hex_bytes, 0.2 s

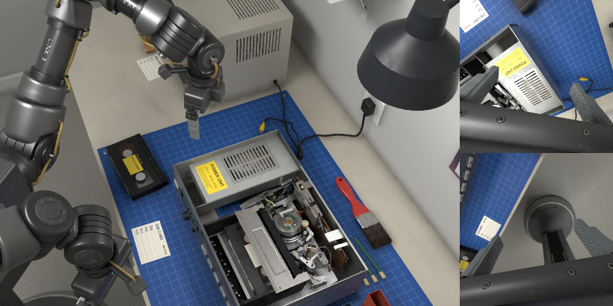R -213 923 388, 0 100 0, -37 0 -93, 110. L -55 931 821, 0 100 0, 37 0 93, 110. Camera 1184, 0 79 61, 100 0 0

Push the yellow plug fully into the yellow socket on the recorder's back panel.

8057FD83E8008008000007FB7F8840800800800000
